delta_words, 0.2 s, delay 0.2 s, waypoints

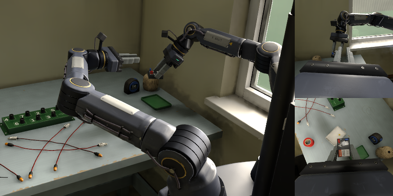R 75 623 1545, -60 80 -2, -13 -7 99, 39. L -17 526 1438, 89 9 46, 44 16 -88, 15. Camera 809, 2 43 90, 100 -6 0

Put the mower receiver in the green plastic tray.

R right 4 down 36 away 39 tipnear 1 cw 9 tipright 1 close 9 L left 1 up 1 tipaway 0
